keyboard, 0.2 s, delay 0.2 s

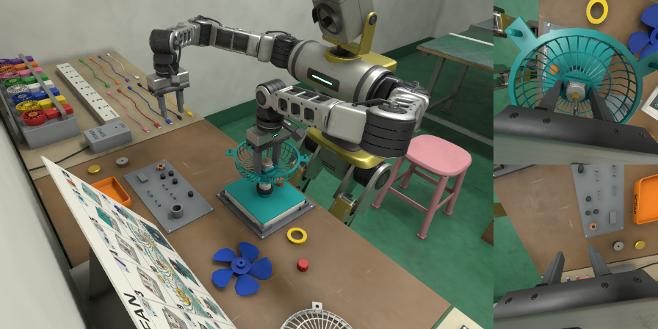R -215 521 924, 0 100 0, -79 0 -62, 45. L 66 575 738, 0 100 0, -79 0 -61, 52. Base. Camera 718, 1 62 79, 100 -2 0

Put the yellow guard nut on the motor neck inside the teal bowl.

L> d1 r25 s2 q2
